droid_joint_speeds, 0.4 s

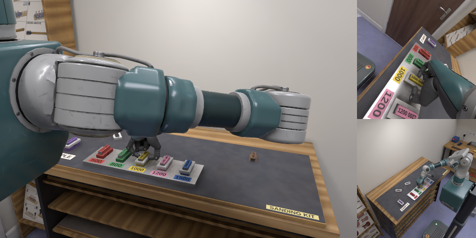R joints 72 54 -90 113 97 -50 -40, 425 -61 35, 1 0 -100, -1 100 0, 15, tips 17 25 107, 17 67 108, 6 43 65, -10 41 58, -22 40 52. Torso joints 711. Base. Camera -244 -396 456, 89 29 -36, 32 -95 1

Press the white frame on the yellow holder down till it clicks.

[-0.01, 0.00, 0.00, -0.01, -0.01, 0.01, 0.00, 0.79, 0.000, -0.013, 0.003, 0.000, 0.015, 0.003, 0.000, 0.000, 0.000, 0.000, 0.000, 0.000, 0.000, 0.000, 0.000, 0.000, 0.000, 0.000, 0.000]
